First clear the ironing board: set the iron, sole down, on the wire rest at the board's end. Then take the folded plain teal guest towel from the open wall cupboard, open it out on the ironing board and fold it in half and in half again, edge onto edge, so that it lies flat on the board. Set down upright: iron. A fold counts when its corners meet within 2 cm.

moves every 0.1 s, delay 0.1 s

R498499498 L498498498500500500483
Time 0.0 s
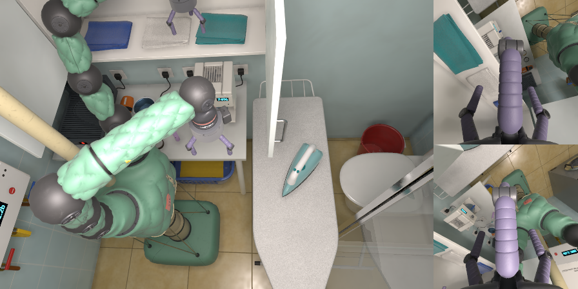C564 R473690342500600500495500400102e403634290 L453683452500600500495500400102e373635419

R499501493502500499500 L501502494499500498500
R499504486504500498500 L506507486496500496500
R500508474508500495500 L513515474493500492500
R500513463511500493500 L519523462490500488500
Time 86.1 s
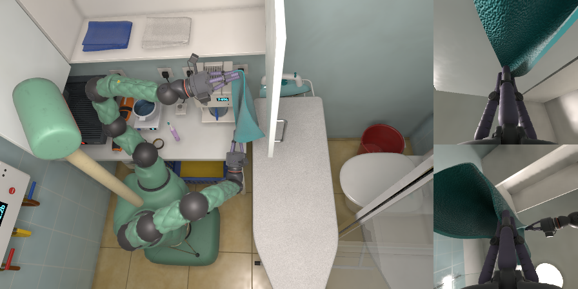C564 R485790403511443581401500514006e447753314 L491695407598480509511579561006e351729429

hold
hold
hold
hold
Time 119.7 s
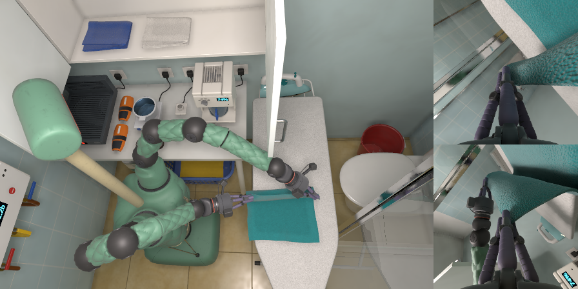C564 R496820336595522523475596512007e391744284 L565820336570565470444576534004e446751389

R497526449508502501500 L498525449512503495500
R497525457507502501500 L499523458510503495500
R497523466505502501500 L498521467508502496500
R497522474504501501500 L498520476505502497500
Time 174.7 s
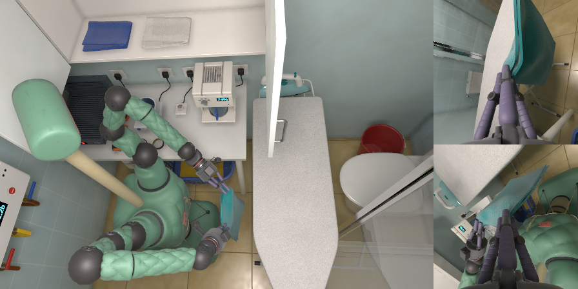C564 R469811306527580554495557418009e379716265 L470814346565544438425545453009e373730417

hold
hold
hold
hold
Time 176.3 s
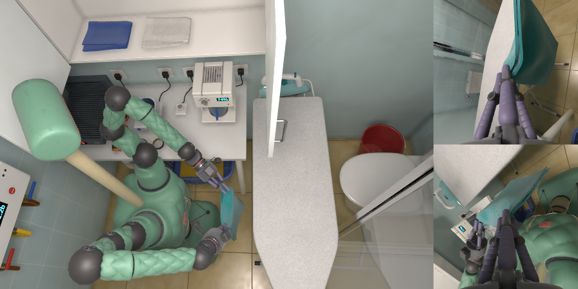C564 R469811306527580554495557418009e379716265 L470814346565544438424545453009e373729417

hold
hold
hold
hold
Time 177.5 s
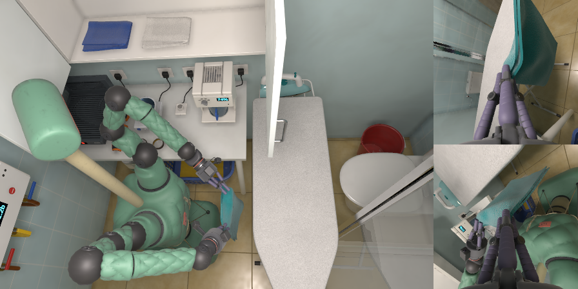C564 R469811306527580554495557418009e379716265 L470814346565544438424545453009e373730417

hold
hold
hold
hold
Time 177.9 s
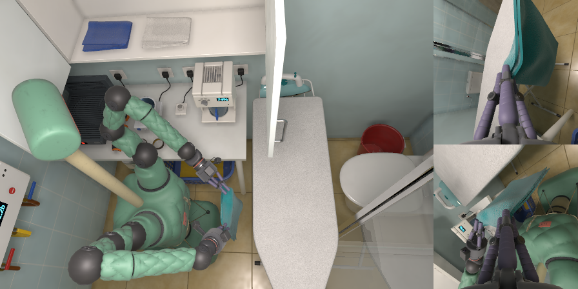C564 R469811306527580554495557418009e379716265 L470814346565544438424545453009e373729417

hold
hold
R510499500500500501500 L510499500
R522501500501501503500 L522500500500500500500
R535503499501501504500 L535502499
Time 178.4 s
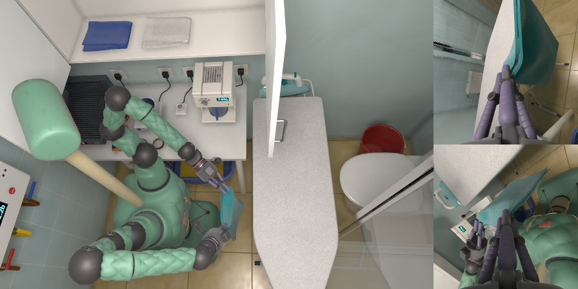C564 R470811306527580554495557418009e380716265 L471813346565544438425546453009e374729417

R542504498501501505500 L541503499500500501500
R543503498501502504500 L543503499
R543502498501502504500 L542502499500499501500
R543502499501502504500 L542502499
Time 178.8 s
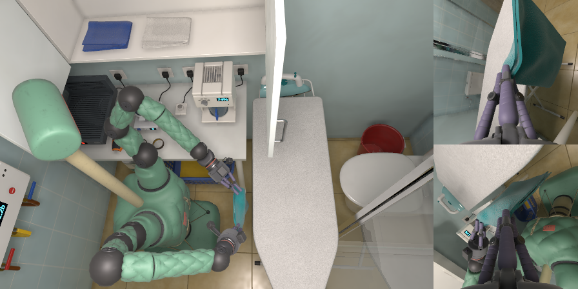C564 R484812305523580555491558419009e395718265 L485815346564545438424544453009e389729415

R544502498501502505500 L542501499
R542502498501503504500 L542501499500500501500
R541502498501503503500 L540501499
R540501499501504502500 L539500499500500502500
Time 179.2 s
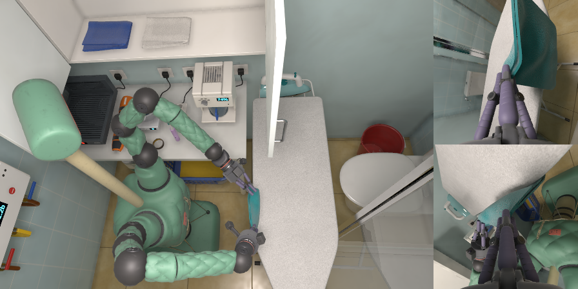C564 R500814304520581555485558420009e411724265 L501816345564546438423543453010e404730412

R539500499501504502500 L538500499
R539500498501504501500 L538500499500500502500
R539500498501504501500 L537500499500500502500
R539500498502505501500 L537500499500499502500
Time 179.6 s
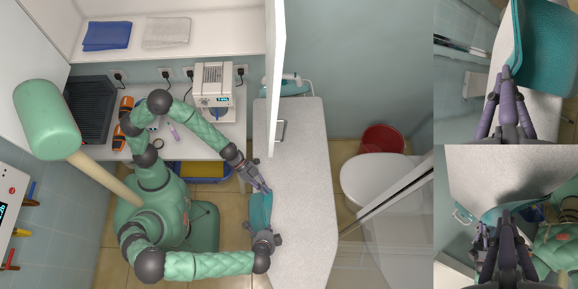C564 R517815304520581555480559422009e425732266 L517817344562548438422541453010e420732410

R539500498502505502500 L537499499500499502500
R538500498502506501500 L537499499500500502500
R538500498502506500500 L536499499
R537500499502508499500 L535500499500500501500
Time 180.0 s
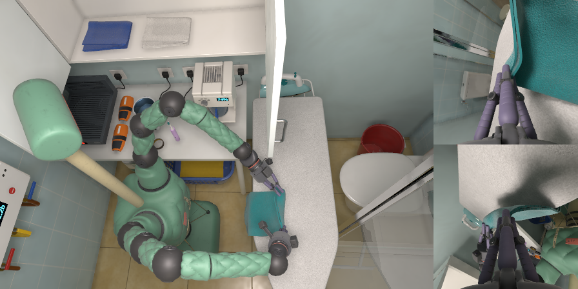C564 R530815303522580556474560424009e433738268 L529818344561550438421539453010e428733409

R536499499503509498500 L534499498
R535499499503510497500 L533499498
R534499498504511497500 L532499498
R531499499503510497500 L530499499
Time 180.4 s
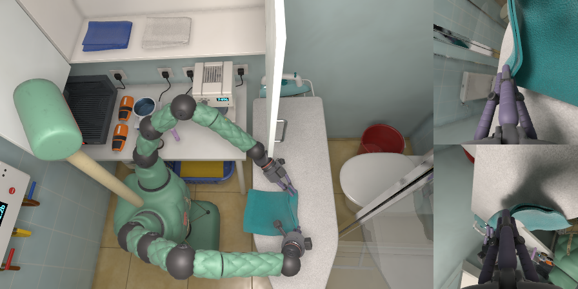C564 R544816302528578556468563429009e441745269 L542818343560550438420538453009e438737406

R526498499503509497500 L525499499
R516498500502506498500 L515499499
L506498500
hold
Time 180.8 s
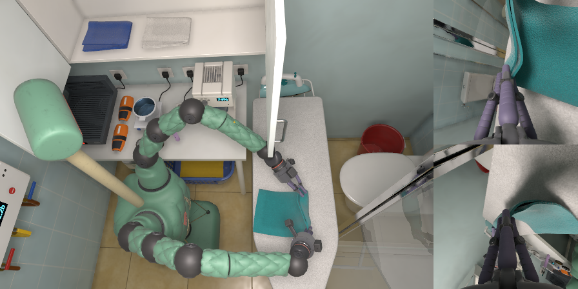C564 R554816302536575555463566435009e446749271 L552819342560550438420538453009e444741404

R499498500
L498499500
hold
R499498500500501499500
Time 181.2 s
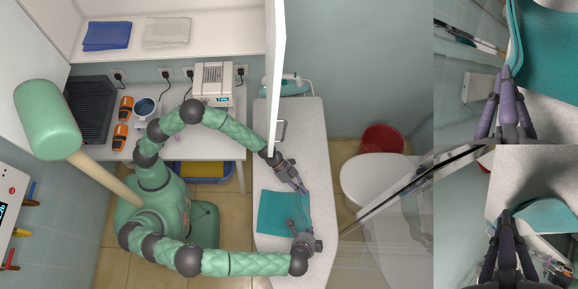C564 R554816302537575555463566435009e446750271 L553818342561550438420538453009e445742404

hold
hold
hold
hold
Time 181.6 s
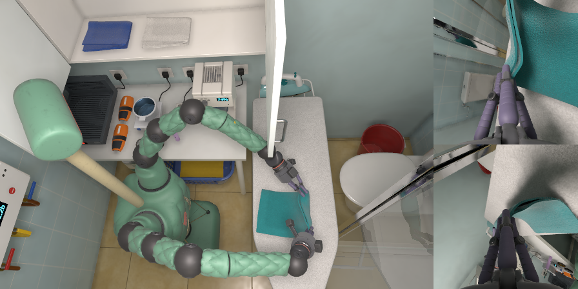C564 R554816302538575555463566435009e445749270 L553818342561550438420538453009e445742404

hold
R506501499499499494500 L503500499
R512503499498496489500 L506503499500500501500
R508507500496494487500 L504506500500500502500
R498508502495493489500 L497507502500501503500
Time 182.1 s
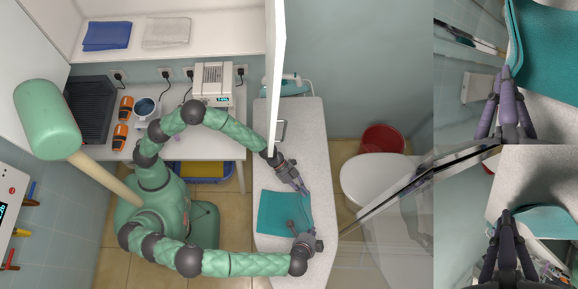C564 R557817301542573555470568433009e446750270 L554819342560551438420538453009e446742404

R479509505494492494500 L485508505500502504500
R465509507494491499500 L475509508500503505500
R457511509494491502500 L469512509500504506500
R457514509494492502500 L469513509501504506500
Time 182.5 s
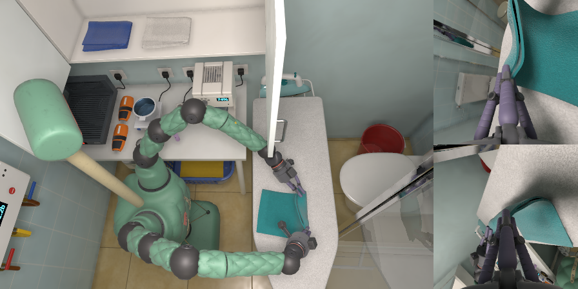C564 R548822303540574554482564425009e441745269 L548823344555554436417533456009e444742406

R462514508494493498500 L471514507501503504500
R468513506495495492500 L475513506500502501500
R473512506495496486500 L477512505500501498500
R476512505496497482500 L479511505500501497500
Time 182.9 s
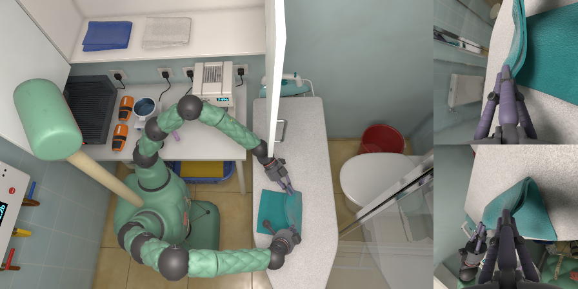C564 R537826306541575552490560421009e436740268 L539828346552555435415531458009e442740408

R478511504496498482500 L480510504500500497500
R479511502496499484500 L482510504500500497500
R480511502496499486500 L483509503500500497500
R480511503497499486500 L484510504500500497500
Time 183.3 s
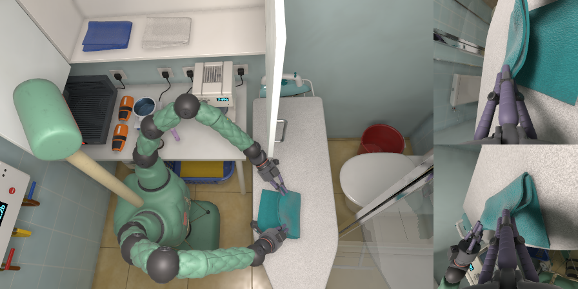C564 R529831307555568549504557418009e428735266 L533832348554553435416535458009e439741410

R480510504497499485500 L483510504500500497500
R480511504497499485500 L482510504500500497500
R478511504497498483500 L481510504500500496500
R476513504496498482500 L479512504500500496500
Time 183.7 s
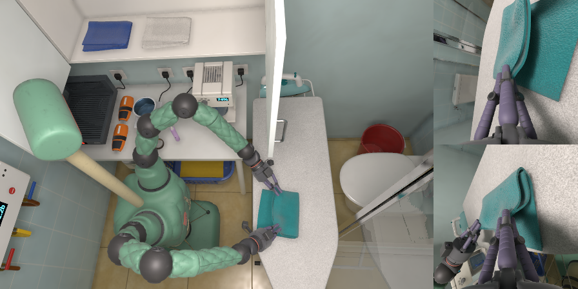C564 R522836309565559548514552416009e422737267 L527836349556550434417538458009e437742412

R477513504496499483500e483520504 L480512504500500496500e492509502
R480511504497499485500 L483509503499500497500
R487507503498499490500 L489505502
L495502501500501499500
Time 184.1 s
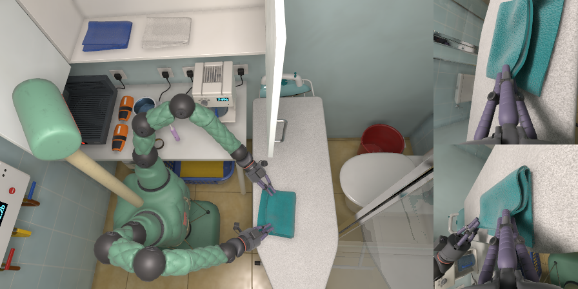C564 R514840310575546547526545414009e414744268 L520841351559547434419541458009e433744413

R498500500
L499499500500500499500
L499498500
hold
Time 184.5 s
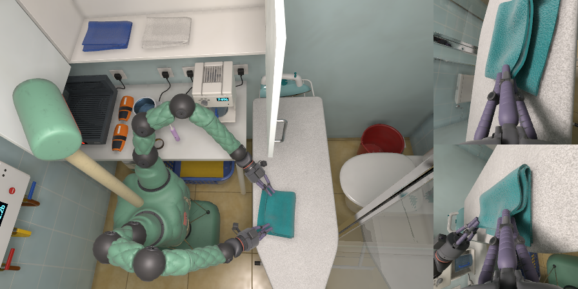C564 R514841310576546547527544414009e414745268 L520841351559547434419541458009e433745413

hold
hold
R495500501501501506500 L495500501501502504500
R491501502502502513500 L492501502501503509500
R488502502502503519500 L489501502502503513500
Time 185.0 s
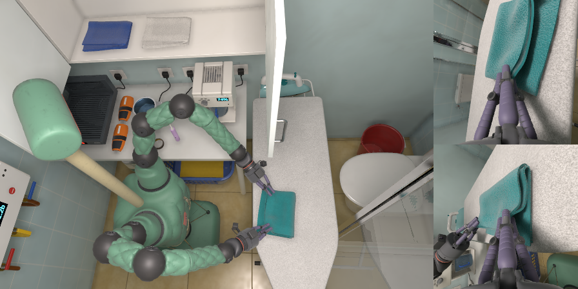C564 R513841311575547547526545414009e414744268 L520841351558548434419540458009e433744413

R486503503502503521500 L488502502502503515500
R487502502502503520500 L488502502503503514500
R489502501502503517500 L490502503503502513500
R493501501502502511500
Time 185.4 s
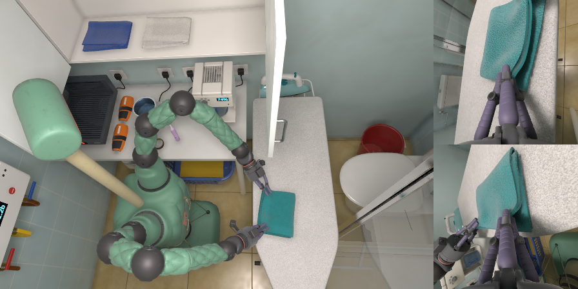C564 R509842311562563546509553415009e417736267 L516842352545559433411526463009e435740414

L496500501501501504500
R497500501500500502500
L498499500500500501500
R498499501500500501500
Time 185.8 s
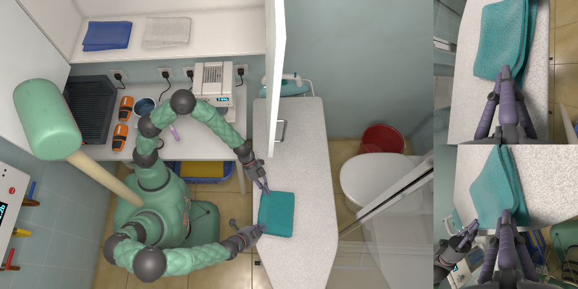C564 R508843311558567546504554416009e418735267 L515843352541562433409522464009e436739414

hold
hold
hold
L499498500501500501500
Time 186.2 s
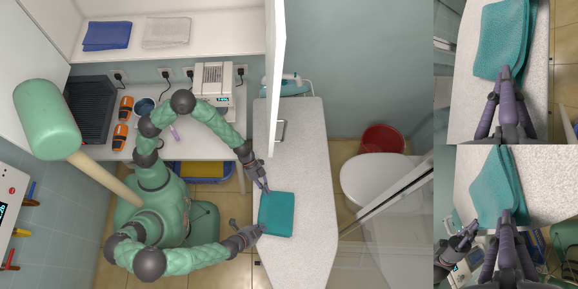C564 R508843312558567546504554416009e418735267 L515843352541562433409521464009e436739414

hold
hold
L498499500
hold
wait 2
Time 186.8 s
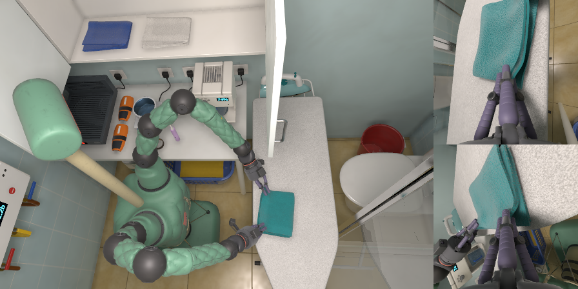C564 R508843312558567546504554416009e418735267 L515843352541563434409521464009e435739414

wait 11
R499498500500500501540 L499498499500500501540
R499497500500500500540 L499497499499500500540
R499497501500500500540 L499497499499500500540
R498497501500500500540 L498497500500500500540
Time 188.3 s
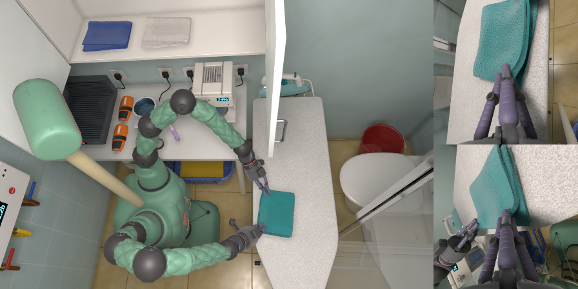C564 R508842312558567546504554416009e418735267 L515842352541562433409521463023e436739414

R498498500500500500540
R499498500500500500536
hold
hold
